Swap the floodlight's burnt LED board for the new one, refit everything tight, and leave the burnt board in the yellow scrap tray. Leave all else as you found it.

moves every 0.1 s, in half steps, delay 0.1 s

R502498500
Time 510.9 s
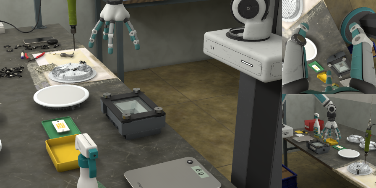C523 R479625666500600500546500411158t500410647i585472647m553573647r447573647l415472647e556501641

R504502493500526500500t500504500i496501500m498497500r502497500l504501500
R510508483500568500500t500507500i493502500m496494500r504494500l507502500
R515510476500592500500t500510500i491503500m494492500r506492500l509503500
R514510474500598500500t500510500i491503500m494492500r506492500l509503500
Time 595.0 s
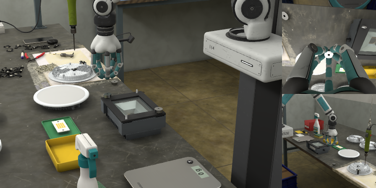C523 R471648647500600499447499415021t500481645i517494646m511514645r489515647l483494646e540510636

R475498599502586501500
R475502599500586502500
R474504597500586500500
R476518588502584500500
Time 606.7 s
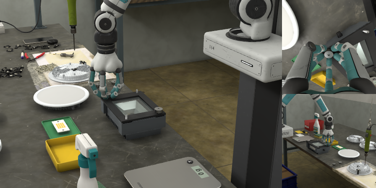C523 R473655618500600500532500405030t500476646i522493646m513518646r487519645l477493646e536512624

R500498500500604500500i501500500m501502500r499501501
R500498500500604500500t500499500i501500500r499501501l500500501
R502498501500604500500
R502498501500604500500
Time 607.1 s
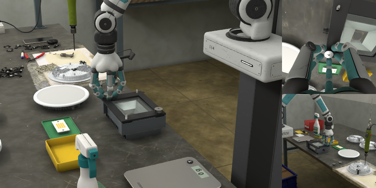C523 R473655618500600500455500411033t500475646i523492646m514520646r486520646l476493647e536512624

R500498502500604500500
R500500500500604500500
R502500500498604500500
R502498501498604500500
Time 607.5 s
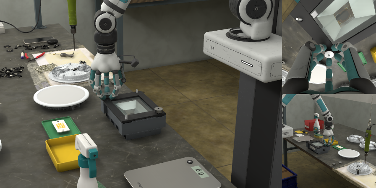C523 R473655618500600500405500469034t500475646i524492646m515520646r486520646l476493647e536512624

R500498502500604500500
R500498502500604500500
R502498500500604500500
R502498501500604500500
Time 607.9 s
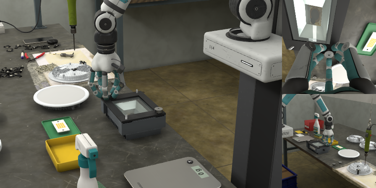C523 R473655618500600500411500546034t500475646i524492646m515520646r486520646l476493647e536512624

R502498501500604500500
R500498502498604500500
R500498500498604500500
R502498500500604500500
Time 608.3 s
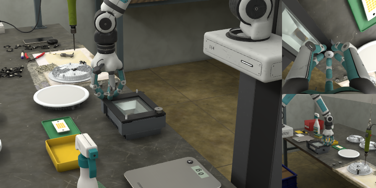C523 R473655618500600499470500596034t500475646i524492646m515520646r486520646l476493647e536512624

R502500501500604500500
R502500501500604500500
R502498501500604500500
R500498500500604500500
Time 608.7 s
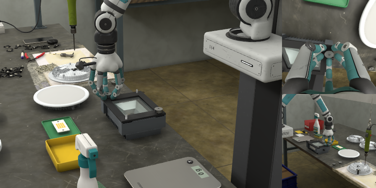C523 R473655618500600500547500588034t500475646i524492646m515520646r486520646l476493647e536512624

R500498500500604500500
R502498501500584500500
R502498501500542500500
R502498501500512500500
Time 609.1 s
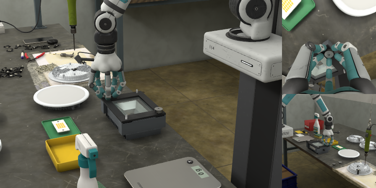C523 R473655618500600500592500540034t500475646i524492646m515520646r486520646l476493647e536512624

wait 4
R502500500
hold
hold
hold
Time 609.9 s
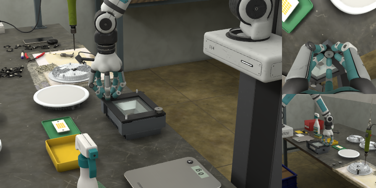C523 R474655618500600500592500538034t500475646i524492646m515520646r486520646l476493647e536512624

Rt500502500i498501500m499498500r501498500l503501500
R500498500500498500500t500504500i496501500m498497500r502496500l505501500
Rt500504500m498497500r503496500l505501500
R500498502500494500500t500504500i496501500m497496500r503496500l506502499
R502498501500478500500t500504500i496501500r503496500
R502498501498458500500t500504500i496501500m497496500l503501500
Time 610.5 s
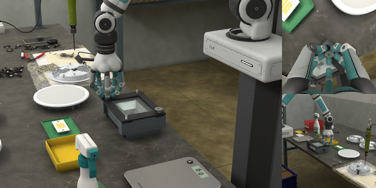C523 R473655618500600500592500540027t500478646i520493646m513518646r488517647l481494647e536512624

R502498501498432500500t500501500i498501499m499498499r502498499l502501499
R502498501500410500500t500504497i493502496m496494496r504495496l507503496
R502500500500400500500t500507496i489503494m494491494r507491494l511504494
R500498500500398500500t500508495i487503493m493490493r508491493l512505493
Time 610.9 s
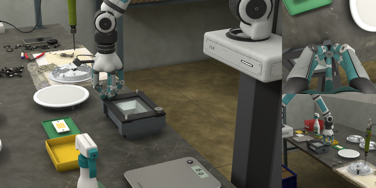C523 R474655618500600500562500579022t500480647i519494647m511516647r489515647l483494647e536512624

R500498500500398502500t500508496i486503493m493489493r508490493l512505493
R500498500499396502500
R500496500498396500500
R500496500500398500500i487502493r509490493
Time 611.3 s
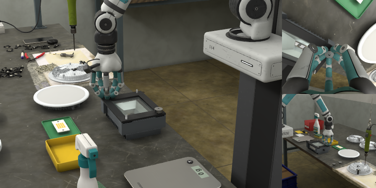C523 R473655618500600500489500599021t500482645i519495646m511515646r489514646l484495646e536512624

R502496500500398500500
R502496500500396500500
R502498500500396500500
R501498498500398500500
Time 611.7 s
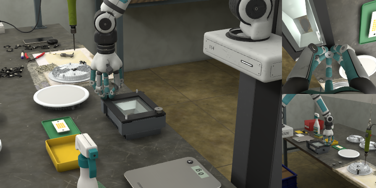C523 R473655618500600500429500570021t500482646i518495646m511515646r489514646l484495646e536512624

R501496498498398500500
R502496500498398500500
R502498500500398500500
R503498497500396502500
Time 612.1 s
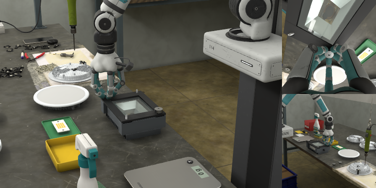C523 R473655618500600499401500490021t500482646i518495646m511515646r489514646l483495646e536512624

R503496497500396500500
R504496499500398500500
R504498499500398500500
R504496499500398500500
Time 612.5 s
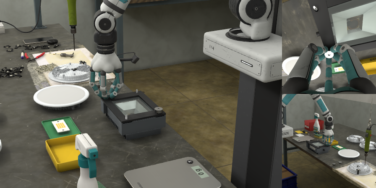C523 R473655618500600500429500429021t500482646i518495646m511515646r489514646l483494646e536512624

R504496499500398500500i487501493r510491493l513505493
R504498499500398500500
R504498499500396500500
R504496501500396500500
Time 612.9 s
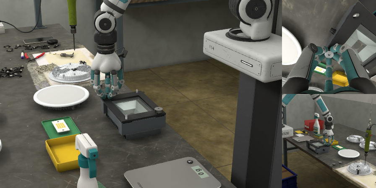C523 R473655618500600500509500400020t500481646i518494646m511515646r490514646l483494646e536512624

R504496501500398500500
R504498501500398500500
R504496501500398500500
R502496501500428500500
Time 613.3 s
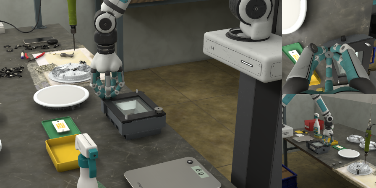C523 R473655618500600500577500436020t500481646i518494646m511515646r490514646l484495646e536512624

R502498501500470500500
Rt500507496m493492494r507491494l512505493
Rt500505497i490501495m495494496r505494496l509503495
Rt500504498i491501496m495495497l508503496
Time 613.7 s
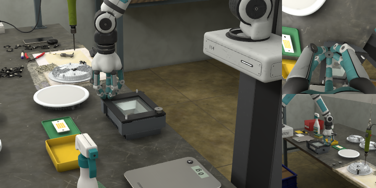C523 R473655618500600500593500464020t500481646i518494646m511515646r490514646l484495646e536512624

Rt500502499i496501498m498497498r502498498l504501498
R502496501500502500500t500501500i500501500m500499500r501500500l501500500
R502498501500510500500t500499500i501500500m501500500r500501500l499500500
R502498501500522500500m500501500
R502498501500550500500i501500499m500501499r500501499l499500499
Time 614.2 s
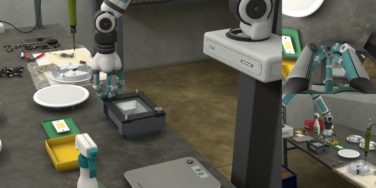C523 R473655618500600500591500458024t500479646i520493646m512515646r489516646l482494647e536512624

R502498501500582500500t500499499i502499499m501502499r499502499l499499499
R500498502500598498500t500497499i503499500m502503500r498503500l497498499
R500498502500602498500t500496499
R500498500500604500500t500498500
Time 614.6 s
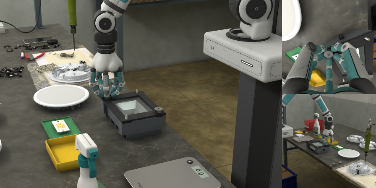C523 R473655618500600500558500419027t500478646i521493646m513517645r488517645l480494646e536512624

R502498500500604502500t500499501r498502501l497499501
R502498501500604500500i501500501m501501501
R500498502500604500500m501502501
R500500500500604500500r499501500
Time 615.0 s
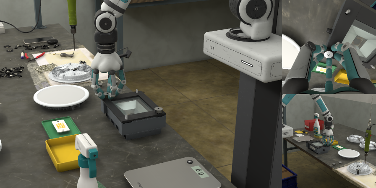C523 R474655618500600500483500401032t500475646i523492646m514519646r486520646l477492646e536512624

R502500500500604500500
R502498501500606500500t500499500
R502498501500604500500
R500498502500604500500
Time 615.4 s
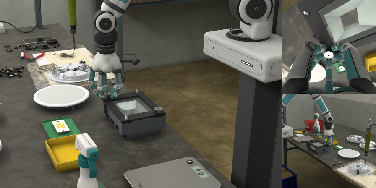C523 R473655618500600500413500451034t500475646i523492647m515520647r486520646l476492647e536512624

R500498500498604500500
R502498500498604500500
R502498501500604500500
R500498502500604500500
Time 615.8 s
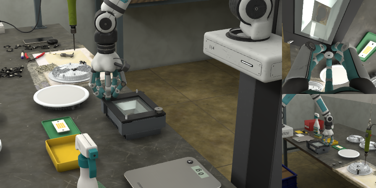C523 R473655618500600500404500528035t500474646i523492647m515520647r486520646l476492647e536512624

R500498502500604500500
R502498501500604500500
R502498501500604500500
R502498500500604500500
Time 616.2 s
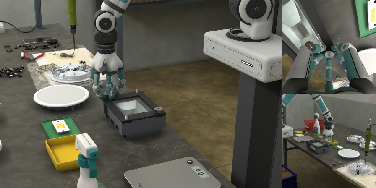C523 R473655618500600500444500583035t500474646i523492647m515520647r486520646l476492647e536512624

R500500500500604500500
R500500502498604500500
R502498501498604500500
R502498501500604500500
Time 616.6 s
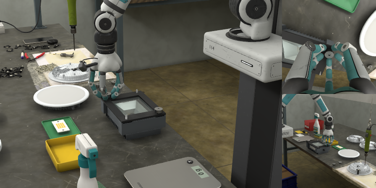C523 R473655618500600499529501596035t500474646i523492647m515520647r486520646l476492647e536512624

R502498500500604500500
R500498500500604500500
R500498502500584500500
R502498501500544500500
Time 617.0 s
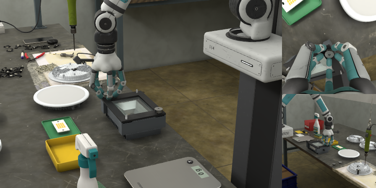C523 R473655618500600499587500548035t500474646i523492647m515520647r486520646l476492647e536512624

hold
hold
R500498502500498500500t500501500i498501500m499499500r500499500l501501500
Rt500504500i495502500m497496500r502496500l505502500
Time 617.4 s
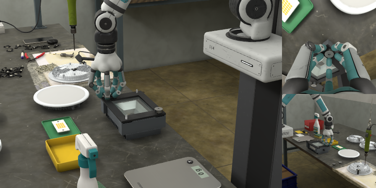C523 R473655618500600500593500538035t500474646i523492647m515520647r486520646l476492647e536512624

R502500501500498500500t500508500i495502500
R502500500500494500500t500504500i494502500m497496500r503496500l505502500
R502498500500478500500t500504500m497496500r503496500l505502500
R502498501500458500500t500499500i499500499m497496500r503496500l504501500
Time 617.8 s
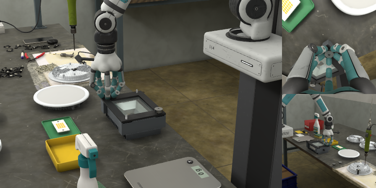C523 R473655618500600500591500542025t500480647i519494648m512517647r488516647l481494647e536512624

R502498501500432500500t500504498i493501496m497495497r503497497l505501497
R502498500500410500500t500507496i488503493m495492494r505494495l509503494
R500498500500398500500t500508496i487503494m495492494r505494495l509504494
R500498500500396500500t500509496i486503493m494490493r506493495l510504494
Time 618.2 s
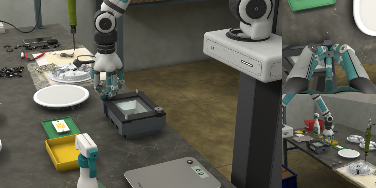C523 R473655618500600500562500578022t500481646i519495647m511516647r489514646l483494646e536512624

R502496500498398500500t500509496i485503492m493488493r507491494l512504493
R502496500498398500500
R502496500500398502500
R502496500500396502500
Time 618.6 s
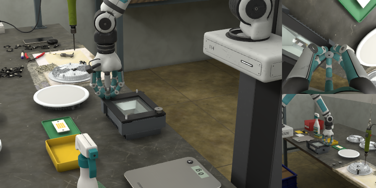C523 R473655618500600500479500598021t500482646i518495646m511516646r489515646l483495646e536512624

R502496500500396500500
R502496500500398500500
R502496500500398500500
R502496500500398500500
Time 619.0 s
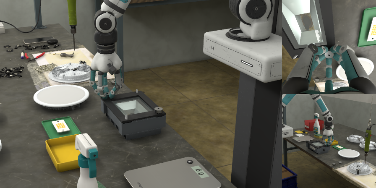C523 R473655618500600500416500555021t500482646i518495646m511516646r489515646l483495646e536512624

R502496500500398500500
R502496500500398500500
R502496500500396500500i486503493m494488493
R502496500500396500500
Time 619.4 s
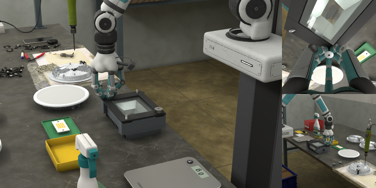C523 R473655618500600500400500490021t500482646i517495646m510516646r489514646l483495646e536512624

R502496500500398500500
R502496500500398500500
R502496500500398500500
R502496500500398500500
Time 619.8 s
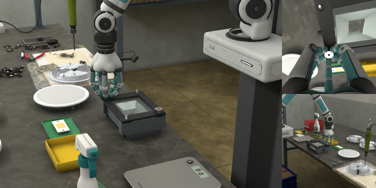C523 R473655618500600500436500423021t500482646i517495647m510515646r489514646l483495646e536512624

R502496500498396500500
R502496500498396500500
R502498500500398502500
R502498500500398502500
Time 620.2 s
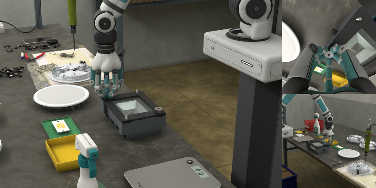C523 R473655618500600499519499402021t500481646i517495647m511515646r489514646l483495646e536512624

R502496500500398500500t500509495m495488493r507492495l513503493
R502496500500398500500
R502496500500398500500
R502496501500428500500
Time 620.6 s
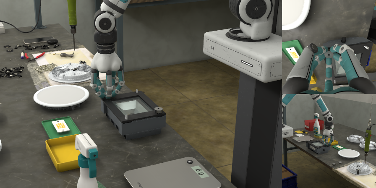C523 R473655618500600500582500443021t500481646i518494647m511515646r489514646l483495646e536512624

R502498501498470500500
Rt500507496i489502494m496491495r505495496l510502495
R502496500500500500500t500506497i490502495m497492496r504496498l508501496
hold
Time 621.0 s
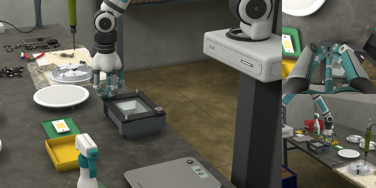C523 R473655618500600499593500463021t500481646i518494647m511515646r489514646l483494646e536512624

Ri491502495m497493496r503496497
Rt500503499i496501498m498497498r501498499l503501498
R502498501500502500500t500500499i499500500m499500500r500500499l500501500
R502498501500510500500t500499500i501500500m500501500r500501500l499500500
R502498501500522500500m501500500r500501500
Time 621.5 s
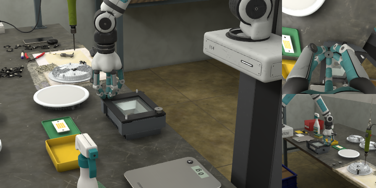C523 R473655618500600500592500462023t500480646i519494647m512516646r489515646l482494646e536512624

R502498500500550500500t500499500m501501500r499501500l499499500
R502498500500580500500t500498500i502500500m501501500r499501500l499499500
R502498501500598500500t500496500i504499500m502503500r498503500l497498500
R500498502500604500500
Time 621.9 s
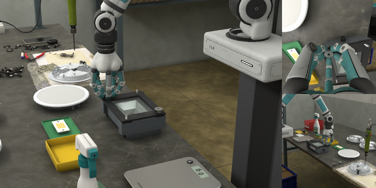C523 R473655618500600500566500425026t500478646i520493647m513517646r488516646l480494647e536512624

R500498502500604500500t500499500i502499500
R502498501500604500500i502499500m501502500r499501500l498500500
R502498501500604500500t500499500r499501500
R500498500500604500500t500499500l499500500
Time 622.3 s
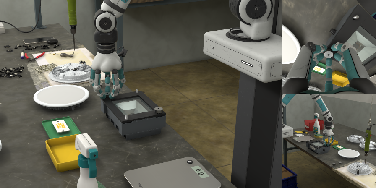C523 R474655618500600500493500400031t500476646i524492647m514519646r487519646l477493647e536512624

R500500500500604500500r499501500
R502500500500604500500m500501500
R502498501500604500500r499501501
R502498501500604500500i500500499
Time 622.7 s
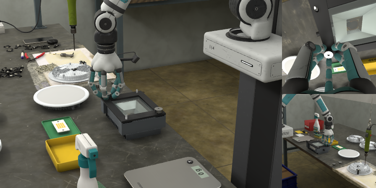C523 R473655618500600500424500435033t500475646i524492647m515520646r486520646l477493647e536512624

R500498502498604500500
R500498502498604500500l499500500
R502498501500604500500
R502498500500604500500
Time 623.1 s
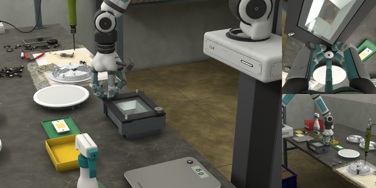C523 R473655618500600499400500498034t500475646i524492646m515520646r485520647l477493647e536512624

R502498500500604500500
R500498502500604500500
R500498502500604500500
R502498501500604500500
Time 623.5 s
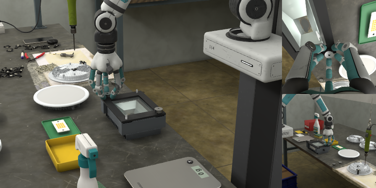C523 R473655618500600500436500577034t500475646i524492646m515520646r485520647l476493647e536512624

R502498500500604500500
R502498500498604500500
R500500502498604500500
R500500502500604500500
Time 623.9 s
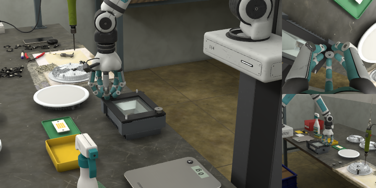C523 R473655618500600500499500600034t500475646i524492646m515520646r485520647l476493647e537512624

R502498501500604500500
R502498501500604500500
R502498501500604500500
R500498500500584500500
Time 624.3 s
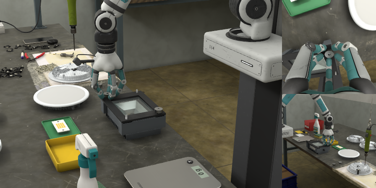C523 R473655618500600500577500563034t500475646i524492646m515520646r485520647l476493647e536512624

R500498500500544500500
hold
hold
Rt500501500m500499500r501499500l501500500
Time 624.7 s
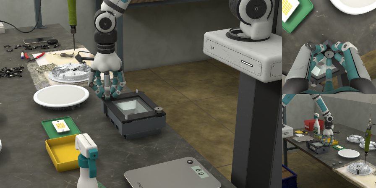C523 R473655618500600500592500538034t500475646i524492646m515520646r485520647l476493647e536512624

R502498501500498500500t500504500i496501500m498496500r503496500l505501500
Ri493503500r503496500
R502498501500494500500t500504500i496502500m497496500r503495500l505501500
R500498500500478500500t500504500i496502500m497496500r504495500l505502500
R500498500500458500500t500504500i499500500m497496500l505502500
